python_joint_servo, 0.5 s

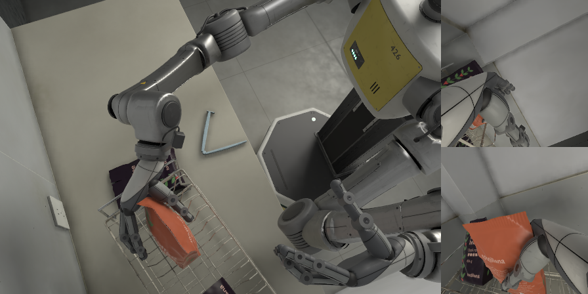R joints 80 6 -26 45 -107 55 -144, 736 259 350, -25 78 -57, 95 31 0, 92, tips 10 -2 135, 25 106 136, 7 105 137, -11 107 132. L joints 58 19 46 143 52 -114 102, 520 335 557, 50 -85 17, -87 -49 8, 104, tips 9 10 133, 25 -112 135, 7 -113 135, -11 -113 131. Torso joints 733. Camera 689 359 1047, -15 -32 -94, -95 32 4
right.servo_j([1.398, 0.104, -0.453, 0.790, -1.867, 0.961, -2.510])
right.gripper.move(0.092)
right.move_thumb(0.010, -0.002, 0.135)
right.move_index(0.025, 0.106, 0.136)
right.move_middle(0.007, 0.105, 0.137)
right.move_ring(-0.011, 0.107, 0.132)
left.servo_j([1.012, 0.335, 0.795, 2.503, 0.912, -1.991, 1.784])
left.gripper.move(0.104)
left.move_thumb(0.009, 0.010, 0.133)
left.move_index(0.025, -0.112, 0.135)
left.move_middle(0.007, -0.113, 0.135)
left.move_ring(-0.011, -0.113, 0.131)
torso.move(0.733)

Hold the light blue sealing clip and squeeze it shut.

right.servo_j([1.400, 0.122, -0.454, 0.808, -1.867, 0.972, -2.492])
right.gripper.move(0.104)
right.move_thumb(0.009, -0.010, 0.133)
right.move_index(0.025, 0.112, 0.135)
right.move_middle(0.007, 0.112, 0.136)
right.move_ring(-0.011, 0.112, 0.131)
left.servo_j([1.012, 0.334, 0.793, 2.503, 0.911, -1.991, 1.785])
